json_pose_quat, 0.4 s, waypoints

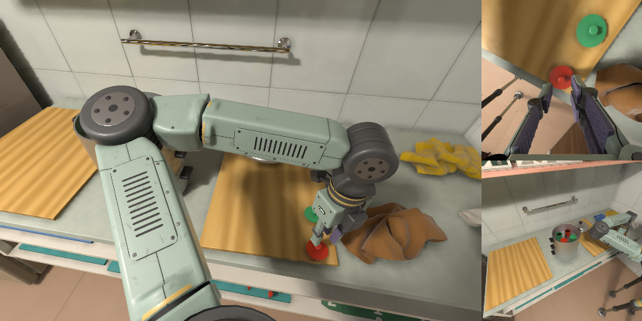R 468 -224 88, 0 0 -100, 26 -96 0, 29. Base. Camera 238 -10 558, 72 -9 -69, -12 -99 0
{"arm": {"position": [0.468, -0.224, 0.088], "rotation": [0.001, -0.991, -0.133, -0.001], "gripper": 0.029}, "base": [0.000, 0.000, 0.000]}

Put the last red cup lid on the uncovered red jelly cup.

{"arm": {"position": [0.468, -0.223, 0.048], "rotation": [-0.001, -0.991, -0.133, 0.000]}}
